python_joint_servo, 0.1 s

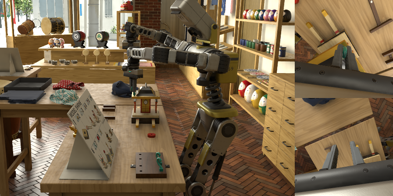R joints 127 70 -108 102 -85 115 -42, 377 -417 328, -9 -24 -97, -94 34 0, 30. L joints 98 -1 -97 77 -81 85 -69, 430 -77 199, 1 0 -100, 56 -83 0, 8. Torso joints 435. Base. Camera 769 1826 640, -21 -95 -24, -98 21 2
right.servo_j([2.215, 1.224, -1.889, 1.779, -1.479, 2.015, -0.727])
right.gripper.move(0.030)
left.servo_j([1.712, -0.018, -1.687, 1.341, -1.413, 1.491, -1.208])
left.gripper.move(0.008)
torso.move(0.435)
base.move(0.000, 0.000, 0.000)

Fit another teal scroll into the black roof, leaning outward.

left.servo_j([1.703, -0.018, -1.694, 1.342, -1.419, 1.483, -1.207])
left.gripper.move(0.000)
